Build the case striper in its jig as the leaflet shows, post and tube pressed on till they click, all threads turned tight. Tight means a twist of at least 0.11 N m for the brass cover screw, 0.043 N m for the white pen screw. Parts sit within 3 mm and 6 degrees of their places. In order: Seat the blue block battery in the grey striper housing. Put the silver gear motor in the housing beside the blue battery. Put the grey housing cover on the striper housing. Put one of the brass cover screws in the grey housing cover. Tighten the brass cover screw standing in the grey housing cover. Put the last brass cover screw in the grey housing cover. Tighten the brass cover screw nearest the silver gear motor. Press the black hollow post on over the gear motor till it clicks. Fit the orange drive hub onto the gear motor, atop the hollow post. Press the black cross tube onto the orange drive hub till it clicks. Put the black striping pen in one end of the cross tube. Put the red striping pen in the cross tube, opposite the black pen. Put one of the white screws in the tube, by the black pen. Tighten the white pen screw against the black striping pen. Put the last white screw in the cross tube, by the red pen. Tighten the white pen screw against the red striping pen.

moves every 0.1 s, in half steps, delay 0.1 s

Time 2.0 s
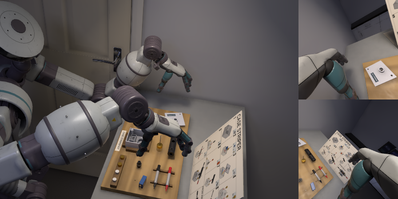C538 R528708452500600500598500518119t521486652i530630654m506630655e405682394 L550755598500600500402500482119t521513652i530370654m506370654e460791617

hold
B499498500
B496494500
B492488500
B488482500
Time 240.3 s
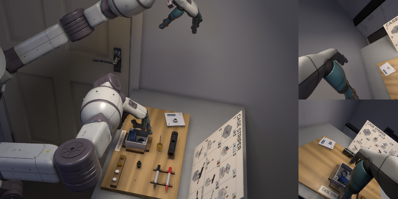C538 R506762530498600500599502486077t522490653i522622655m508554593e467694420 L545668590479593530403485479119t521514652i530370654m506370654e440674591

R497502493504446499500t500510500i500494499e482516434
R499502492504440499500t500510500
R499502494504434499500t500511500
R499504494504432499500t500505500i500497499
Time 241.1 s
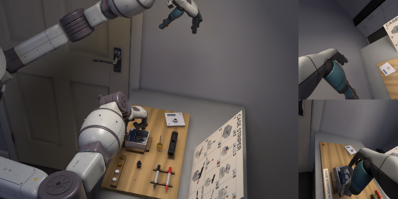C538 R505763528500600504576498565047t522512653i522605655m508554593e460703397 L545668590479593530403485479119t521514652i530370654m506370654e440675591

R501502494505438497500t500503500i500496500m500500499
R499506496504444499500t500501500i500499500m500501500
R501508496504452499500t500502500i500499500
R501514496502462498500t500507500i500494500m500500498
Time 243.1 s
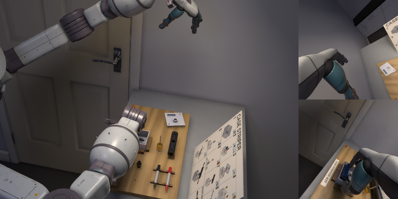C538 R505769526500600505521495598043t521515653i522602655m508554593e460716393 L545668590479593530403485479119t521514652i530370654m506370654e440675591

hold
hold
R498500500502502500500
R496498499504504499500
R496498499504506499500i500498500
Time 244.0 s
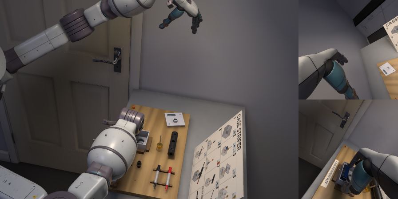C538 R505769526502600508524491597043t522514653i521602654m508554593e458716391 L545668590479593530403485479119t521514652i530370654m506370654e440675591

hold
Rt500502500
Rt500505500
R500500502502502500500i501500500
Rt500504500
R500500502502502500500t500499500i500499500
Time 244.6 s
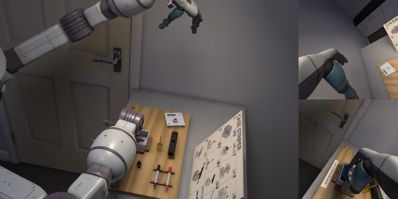C538 R505769526502600509525490596039t521518653i521601654m508554593e458716390 L545668590479593530403485479119t521514652i530370654m506370654e440675591

Rt501509499i501490500m500500498
Rt501523496i502476497m500500496
Rt503537491i505464492
Rt503539490i505464491m500500496
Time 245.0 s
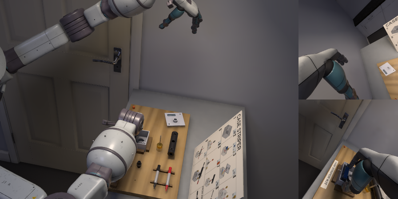C538 R505769526502599510526490596035t521520653i521597654m508554590e458717390 L545668590479593530403485479119t521514652i530370654m506370654e440675591

Rt504541489i506461490m500500496
Rm500500496
Rm500500496
Rm500500496
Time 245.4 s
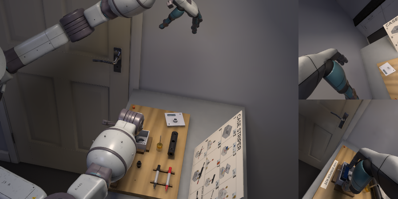C538 R505769526502599510526490596034t521521653i521596654m508554585e458717390 L545668590479593530403485479119t521514652i530370654m506370654e440675591

Rm501500496
Rm501500496
Rm500501497
hold
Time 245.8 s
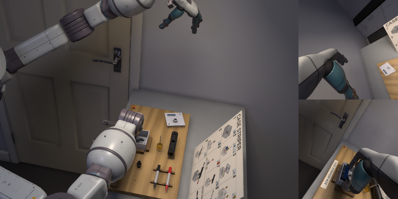C538 R505769526502599510526490596034t521521653i521596654m509555580e458717390 L545668590479593530403485479119t521514652i530370654m506370654e440675591

Rt503541489m500501499
hold
hold
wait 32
Rt502541489
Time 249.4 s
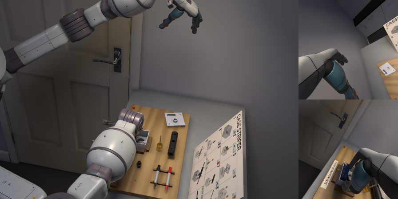C538 R505769526502599510526490596034t521521653i521596654m509556578e458717390 L545668590479593530403485479119t521514652i530370654m506370654e440675591

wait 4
R500502500504500499500
R498500498507500497500
R498500498509500497500
R498498498509498497500
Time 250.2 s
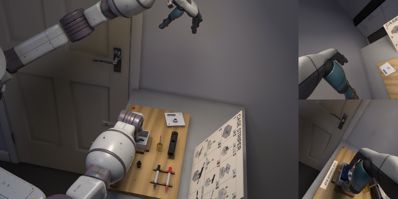C538 R505769526503599513527487595034t521521653i521596654m509556578e457717389 L545668590479593530403485479119t521514652i530370654m506370654e440675591

R498500498509498497500
R498498498509498497500
R498498498509500497500
R498500498509500497500i506461489e490504486
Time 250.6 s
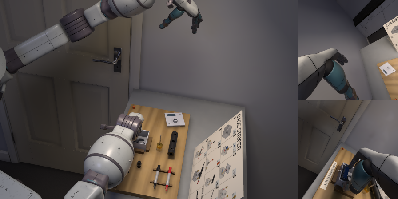C538 R505768526505598519526481595034t521522653i521596654m509556578e456720386 L545668590479593530403485479119t521514652i530370654m506370654e440675591

R498500498509500497500
R498500498509498497500
R498500498509498497500
R500500498509500497500
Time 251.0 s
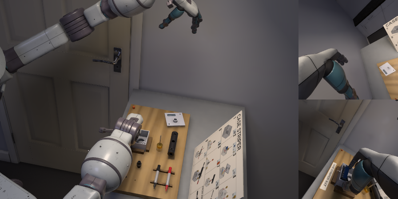C538 R505768525506597524526475593033t521522653i521596654m509556578e454721383 L545668590479593530403485479119t521514652i530370654m506370654e440674591

hold
hold
hold
hold
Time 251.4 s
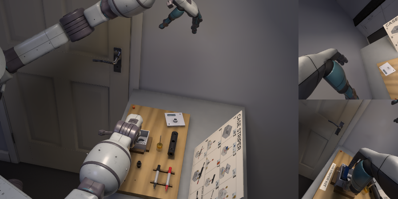C538 R505768525507596528526471592033t521523653i521596654m509556578e453722381 L545668590479593530403485479119t521514652i530370654m506370654e440674591

hold
hold
hold
hold
hold
hold
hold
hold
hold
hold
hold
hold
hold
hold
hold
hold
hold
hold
Rt503539489
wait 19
R498500500504498499500
R498500500507500497500
R496500497509500497500
R496500497509500497500
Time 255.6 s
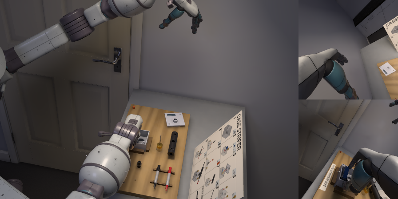C538 R505767525508595530526469591032t521522653i521595654m509556578e452723380 L545668590479593530403485479119t521514652i530370654m506370654e440674591

R496502499509498497500
R494502499
R494502501504500499500
hold
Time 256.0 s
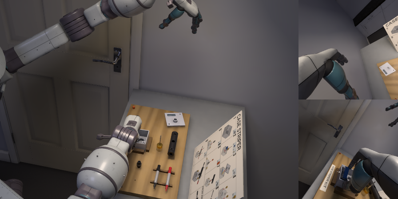C538 R504767525509593535525464590032t520523653i521595654m509556578e450725378 L545668590479593530403485479119t521514652i530370654m506370654e440674591

R496504501
R496504501
hold
hold
Rt505538489
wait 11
Rt506538489
hold
hold
hold
hold
hold
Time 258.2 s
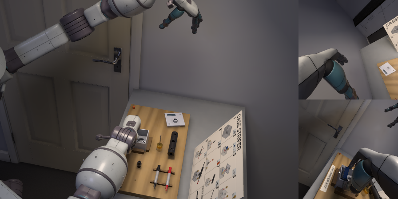C538 R504767525510593536526463589032t520523653i521595654m509556578e450726377 L545668590479593530403485479119t521514652i530370654m506370654e440674591

hold
hold
hold
hold
Rt506538489
hold
hold
hold
hold
hold
hold
hold
hold
Rt507538489
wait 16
Ri506462490
hold
hold
Rt507538489
hold
hold
hold
hold
hold
hold
hold
hold
hold
hold
hold
hold
hold
hold
hold
Rt508538489
Rt506527494i504473494
Rt502508499i501492499
Rt500499500i500501500
hold
hold
Rt501500500i501500500
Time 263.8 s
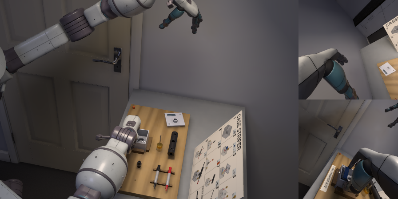C538 R504767525510593536525463589035t520521653i521598654m509556578e450726377 L545668590479593530403485479119t521514652i530370654m506370654e440674591

Rt501497500i500502500
Rt501494500i500504500m500499505
Rt502494500i501504500m500498509
Rt501497500i501503500m500498509
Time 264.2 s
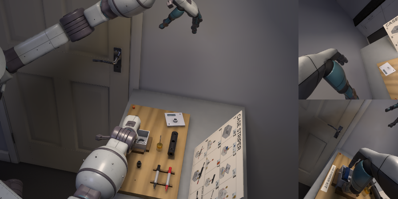C538 R503767525510593536525463589041t520517653i521601654m509555581e450726378 L545668590479593530403485479119t521514652i530370654m506370654e440674591

Rt501500500i500501500m499500508
Rt500502500i500498500m499501505
R500498500i500497500m500501504
Ri500497500
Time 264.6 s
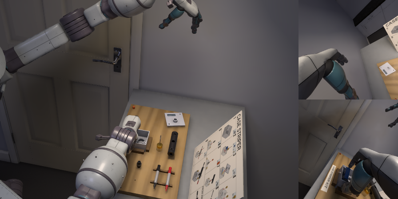C538 R503767525510593536525463589041t521516653i522602654m508554591e450726378 L545668590479593530403485479119t521514652i530370654m506370654e440674591

R500498500m500500501
R500498500i500498500
hold
R500498500
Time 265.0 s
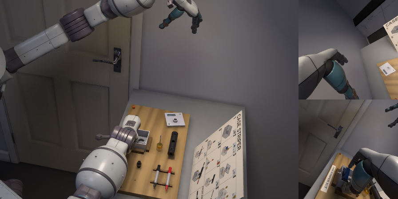C538 R503767525510593536525463589040t521517653i522600654m508554593e450726378 L545668590479593530403485479119t521514652i530370654m506370654e440674591

R500496500
R500492500
R500488500
R500486500
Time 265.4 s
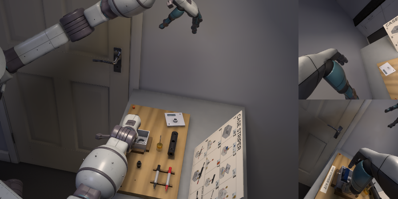C538 R503766525510593536525463589040t521517653i522599654m508554593e450725378 L545668590479593530403485479119t521514652i530370654m506370654e440674591

R500486500
R500488500
R500492500
hold
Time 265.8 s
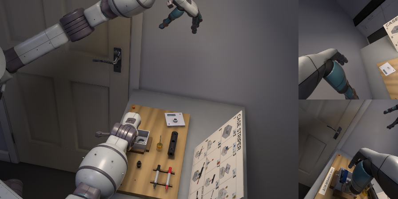C538 R503763525510593536525463589040t521517653i522599654m508554593e450725378 L545668590479593530403485479119t521514652i530370654m506370654e440674591

hold
R500500500
R501494504495510505500t500503500i500496500e505472507
R503488509490522510500t500507500i500493500
R502486511489532514500t500510500i500490500
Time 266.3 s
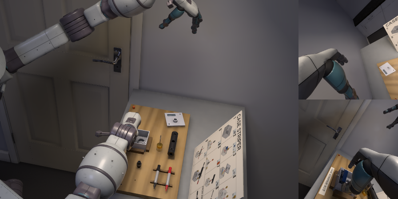C538 R503763525509593534528464589038t521517653i522598654m508554593e450723378 L545668590479593530403485479119t521514652i530370654m506370654e440674591

R500492510491540517500t500511500i501490500
R503496509495548517500t500510500i501490500
R503498509497552518500t500507500i500496500
R503500509497554518500t500502500i500496500e517482528
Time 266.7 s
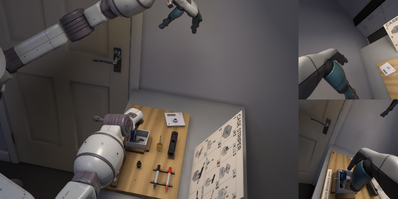C538 R504761527506596527555474580020t521530653i523586655m508554593e453715382 L545668590479593530403485479119t521514652i530370654m506370654e440674591

R503498509497556518500t500499500i500499500e520476534
R503498509497556518500t501508498i501490498m500500499e523476541
R503498509495556515500t500501500i500499500m500500501
R503498509493556515500t500505499i500496499m500500499
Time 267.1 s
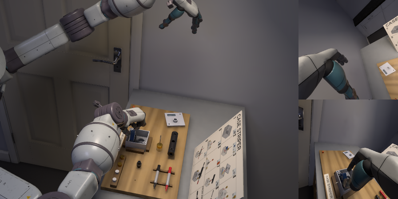C538 R504761528503597523584485553014t521533653i523581654m508554592e456711388 L545668590479593530403485479119t521514652i530370654m506370654e440675591

R502500511493556515500t501513497i502488497m500500497
R500500510493556515500t500498501i500503501m500500501e529468566
R501500508493556515500i499507502m500500502
R501498508491556515500
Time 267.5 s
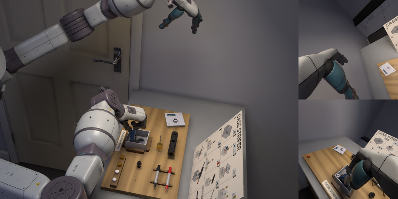C538 R504761530500598520599497517001t522542651i524573653m508554591e462707400 L545668590479593530403485479119t521514652i530370654m506370654e440674591

R501500508492552513500
R501500506492534509500t500499500e515478550
hold
hold
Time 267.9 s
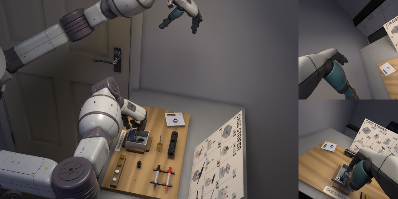C538 R505761531497599516598505483014t521534653i523582655m508554593e467703412 L545668590479593530403485479119t521514652i530370654m506370654e440674591

hold
R498508502498502500500
R497514504498504498500
R495516503498506498500
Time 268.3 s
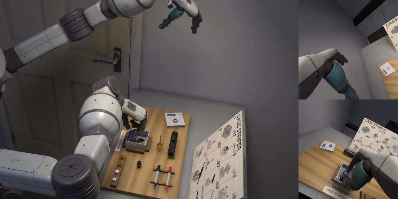C538 R504761531497599515598506481014t522534653i523582655m508554593e467702413 L545668590479593530403485479119t521514652i530370654m506370654e440674591

R496514501498506498500
R496512501
R498512500
R500510500
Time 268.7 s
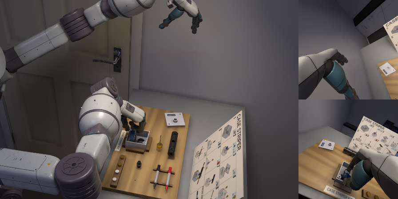C538 R504764531499599514597504478014t522534653i523582655m508554593e468703415 L545668590479593530403485479119t521514652i530370654m506370654e440674591

R500508500
R500508500
R500508500
hold
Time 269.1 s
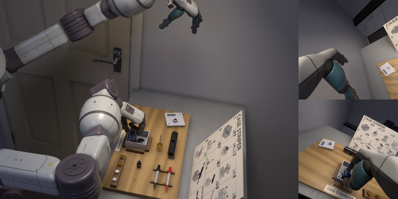C538 R504766531499599514597504478014t522534653i523582655m508554593e468704415 L545668590479593530403485479119t521514652i530370654m506370654e440674591

R500502500
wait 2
Rt500504500i500496500
Rt500505500i500495500
Rt500505500i501495500
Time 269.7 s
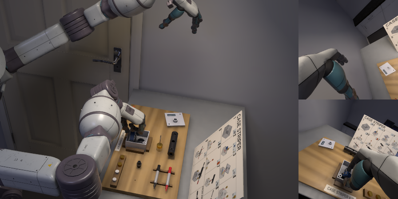C538 R504767531499599514597504478013t522535653i523581655m508554593e468705415 L545668590479593530403485479119t521514652i530370654m506370654e440674591

Rt500505500i501495500
Rt500504500i501495500
Rt500504500i500499500
Rt500503499i500496499
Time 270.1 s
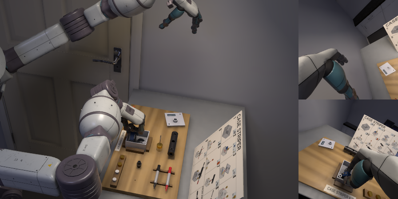C538 R504767531499599514597504478004t522541653i524576655m508554593e468705415 L545668590479593530403485479119t521514652i530370654m506370654e440674591

Rt500509497i501489497m500500497
Rt501516495i503482494m500499496
Rt502518494i504481493m500499496
Rt502518494i503481493m500500496
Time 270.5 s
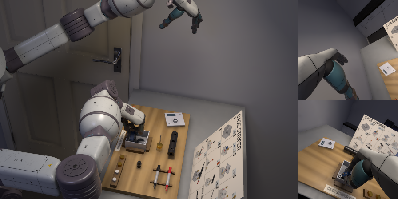C538 R504767531499599514597504478001t521542653i524574655m508554590e468705415 L545668590479593530403485479119t521514652i530370654m506370654e440674591

Rm500500496
Rm500500496
Rm500500496
hold
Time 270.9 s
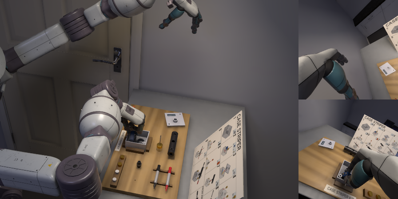C538 R504767531499599514597504478001t521543653i524574655m509554585e468705415 L545668590479593530403485479119t521514652i530370654m506370654e440674591

Rm500500496
hold
Rm500501497
hold
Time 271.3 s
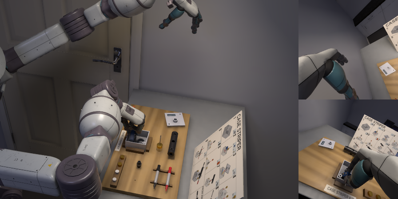C538 R504767531499599514597504478001t521543653i524574655m509554580e468705415 L545668590479593530403485479119t521514652i530370654m506370654e440674591

hold
hold
R500498500
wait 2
R500496500
R500492500
R500490502
R500490502
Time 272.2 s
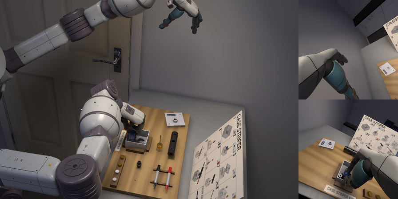C538 R504766531499599514597504478001t521543653i524574655m509555579e468704415 L545668590479593530403485479119t521514652i530370654m506370654e440674591

R500490502
R500490500
R500490500
R500492500
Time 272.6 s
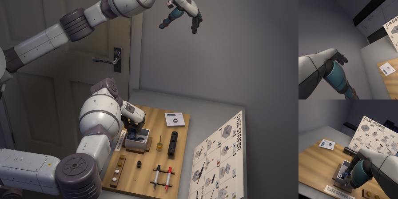C538 R504764532499599514597504478001t521543653i524574655m509555579e468704415 L545668590479593530403485479119t521514652i530370654m506370654e440674591

R500494500
R500496500
hold
hold
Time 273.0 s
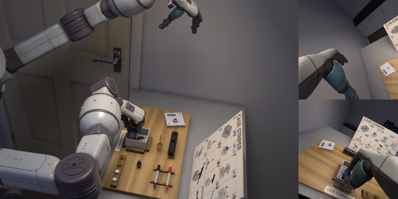C538 R504763532499599514597504478001t521543653i524574655m509555579e468703415 L545668590479593530403485479119t521514652i530370654m506370654e440674591

R500502500
R500506500
R500510500e500498502
R500510500
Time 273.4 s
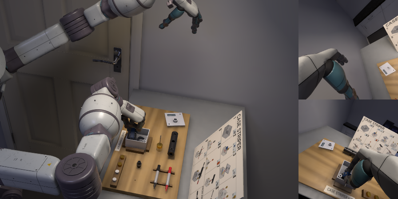C538 R504764532499599514597504478001t521543653i524574655m509555579e468704415 L545668590479593530403485479119t521514652i530370654m506370654e440674591

R500508500
R500504500
R500504500t504518494m500501499
R500504500
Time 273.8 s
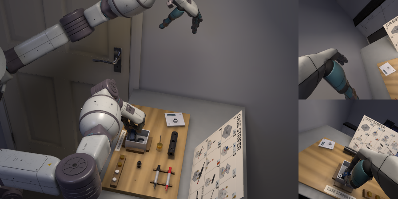C538 R504766531499599514597504478001t521543653i524574655m509555579e468704415 L545668590479593530403485479119t521514652i530370654m506370654e440674591

R500504500
R500504500
R502502500502502502500
R502500498501502504500
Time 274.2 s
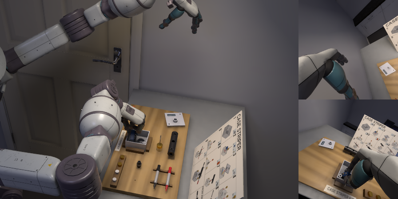C538 R504767531499599514597504478002t522543653i524574655m509556579e468704415 L545668590479593530403485479119t521514652i530370654m506370654e440675591

R504500499501502506500
R504500499501502506500
R504500501503502509500
R504500499503500509500
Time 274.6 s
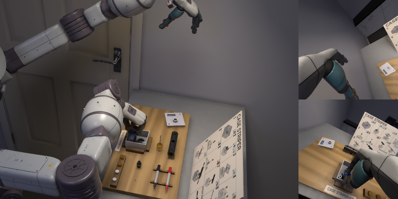C538 R504767531495599515597508476002t522543653i524574655m509556579e468705415 L545668590479593530403485479119t521514652i530370654m506370654e440675591

R504500499501500508500
R504500499501502506500
R502500500501502506500
R504500499503502507500
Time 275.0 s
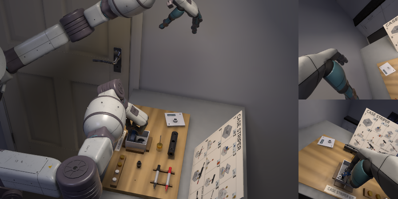C538 R505767531490598516596514476002t522543653i524574655m509556579e468706415 L545668590479593530403485479119t521514652i530370654m506370654e440675591

hold
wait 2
R500498500
R500496500500500502500
hold
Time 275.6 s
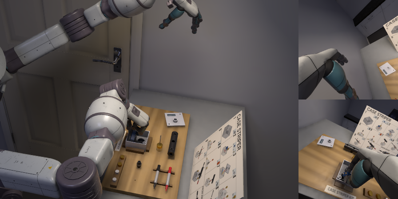C538 R505767531487598517596517475002t522543653i524574655m509556579e468707414 L545668590479593530403485479119t521514652i530370654m506370654e440675591

R500496500
R500496500
R500494500
R502494500
